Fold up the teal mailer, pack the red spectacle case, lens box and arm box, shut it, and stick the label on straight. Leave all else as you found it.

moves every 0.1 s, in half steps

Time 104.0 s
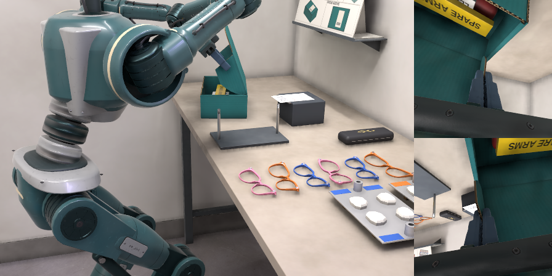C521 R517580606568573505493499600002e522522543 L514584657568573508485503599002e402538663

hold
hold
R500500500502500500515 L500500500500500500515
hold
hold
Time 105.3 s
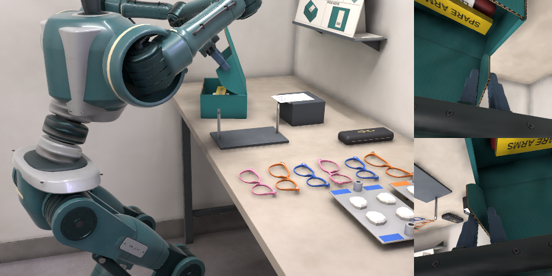C521 R517580606564576504497497600017e523522543 L515583658564576507486503599017e404538663

R496514506502514524500 L513496517498512526500
R495512510500512526500 L513498513500516526500
R495512512500512526500 L513498511500516526500
R495510512500512526500 L513496511500516526500
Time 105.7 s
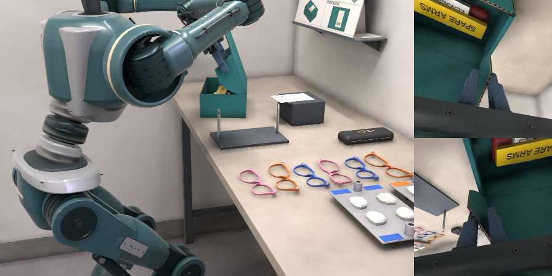C521 R516582608549587498508498600017e525526543 L518582661548588500497502600017e415535662

R495504508499508518500 L509498507501510518500
L504498502
L500500500
L500500500500500500500
hold
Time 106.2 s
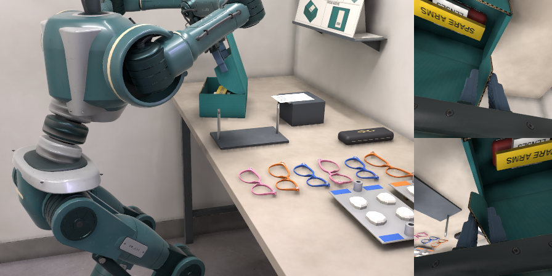C521 R515582608544590497510498599017e525528543 L518582662543590499500502600017e420534660

hold
R500498500496490500500 L502500502500506500500
R498496498490476503500 L504500506502512500500
R498494496488470503500 L505500508504516500500
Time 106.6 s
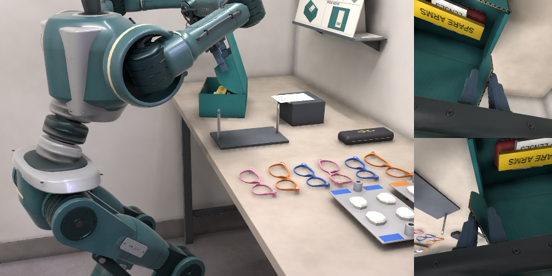C521 R515582608543590498502502600017e525527543 L519582663543590497505501600017e420534660

R498494496488470503483 L504502506504518500483
R498496498492480503500
L500500502500504500500
L500500500
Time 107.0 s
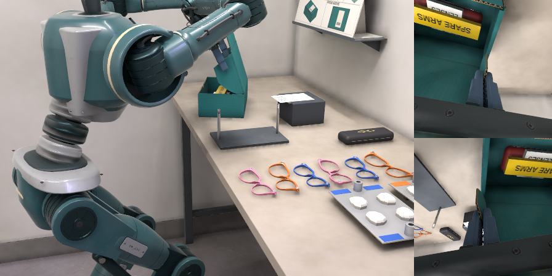C521 R514581608542591499486507599003e526527542 L519582663542590495514499599003e421535660

R500500500
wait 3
R500500500500502500500 L500500502500498500500
R498500506506518498500 L500500500498490500500
R497502512512536497500 L498502496494482500500
